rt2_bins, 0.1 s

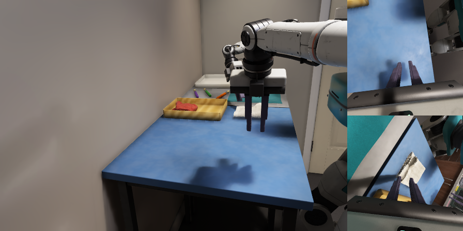R 447 -315 64, -28 56 -78, -37 69 63, 28. L 375 203 133, -1 -26 -97, -100 2 0, 24. Base. Camera 379 882 416, 31 -89 -34, -95 -31 -7

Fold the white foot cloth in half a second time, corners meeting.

0 131 132 129 127 127 154 198 128 128 128 128 128 128 206 128 128 128
